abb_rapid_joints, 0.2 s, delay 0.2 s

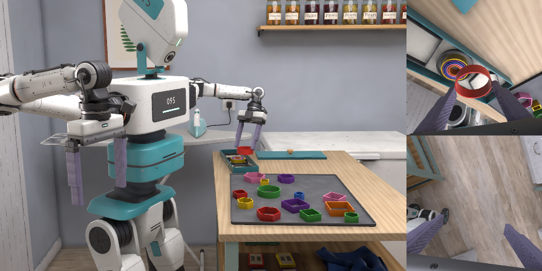R joints 36 108 -23 104 108 -100 7, 308 -522 1096, 0 0 -100, 0 -100 0, 128. L joints 90 117 -96 88 -68 100 -124, 165 574 953, -4 -45 -89, 100 -9 0, 76. Torso joints 390. Base. Camera 975 -1213 1418, -49 85 -21, 87 50 -1
T_ROB_R: MoveAbsJ [36.1,107.9,-22.9,104.2,107.8,-100.1,6.8], vmax, fine, tool0;
T_ROB_R: g_MoveTo 128.0;
T_ROB_L: MoveAbsJ [90.5,117.4,-95.7,87.8,-67.7,100.0,-124.1], vmax, fine, tool0;
T_ROB_L: g_MoveTo 76.2;
Set_torso [390.1];
Set_base [0.0,0.0,0.0];

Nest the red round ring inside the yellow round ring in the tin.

T_ROB_R: MoveAbsJ [36.2,108.0,-23.3,104.3,107.8,-99.8,6.8], vmax, fine, tool0;
T_ROB_L: MoveAbsJ [90.1,121.4,-99.5,87.1,-69.8,98.8,-131.7], vmax, fine, tool0;
T_ROB_L: g_MoveTo 70.4;
Set_torso [391.2];
Set_base [-0.2,0.0,0.0];
